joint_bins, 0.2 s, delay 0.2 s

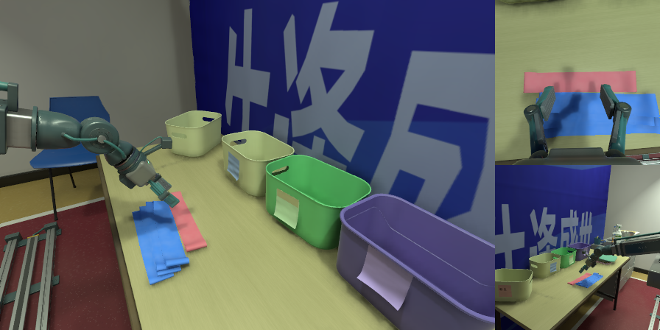R joints -3 72 14 16 -6 -39 11, 642 15 91, 55 -4 -83, -7 -100 0, 70. Torso joints 690. Camera 511 -552 465, 50 74 -46, 84 -55 2

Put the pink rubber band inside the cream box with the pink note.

129 123 133 133 127 132 129 187 128
